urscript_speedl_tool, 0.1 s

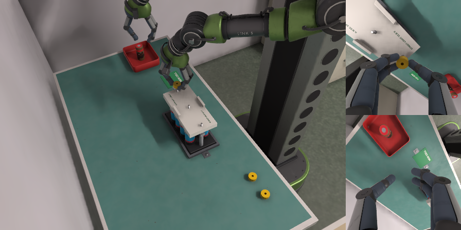R -150 657 932, 0 100 0, 99 0 -12, 34, tips 0 -26 145, 12 25 147, -12 25 147. L -29 704 730, 0 100 0, -90 0 43, 17, tips 0 18 144, 12 -17 146, -12 -16 146. Base. Camera 1557, -4 76 64, 100 6 0

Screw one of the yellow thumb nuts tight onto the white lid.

speedl(in_tool([0.000, 0.000, 0.000, 0.00, 0.00, 0.00]), a=5) # right
rq_move(187) # right
set_thumb([0.000, 0.000, 0.000]) # right
set_index([0.000, 0.000, 0.000]) # right
set_middle([0.000, 0.000, 0.000]) # right
speedl(in_tool([0.000, 0.000, 0.000, 0.00, 0.00, 0.00]), a=5) # left
rq_move(251) # left
set_thumb([0.000, 0.000, 0.000]) # left
set_index([0.000, 0.000, 0.000]) # left
set_middle([0.000, 0.000, 0.000]) # left
set_base([0.000, 0.000, 0.00])
